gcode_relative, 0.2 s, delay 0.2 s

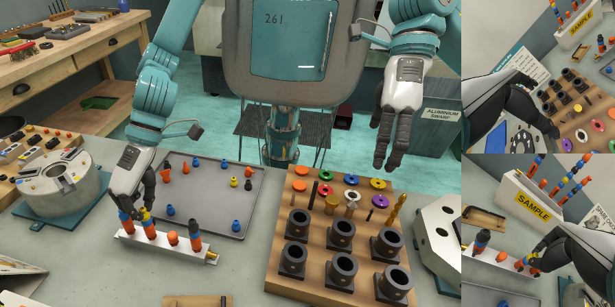R 570 -205 117, 2 0 -100, 97 -26 2, 2, tips 15 34 124, 17 56 126, 7 44 63. L 415 194 249, 0 0 -100, -100 0 0, 96, tips 15 12 123, 21 -106 124, 4 -106 125. Base. Camera 844 64 533, -74 -23 -63, -28 96 -2

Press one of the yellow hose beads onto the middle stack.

T1 G91 G1 X0.0 Y0.0 Z0.0 A0.0 B0.0 C0.0 S0.0
T1 M100 (thumb) -0.2 -6.2 2.0
T1 M100 (index) -1.3 6.2 3.0
T1 M100 (middle) 0.0 0.5 2.4
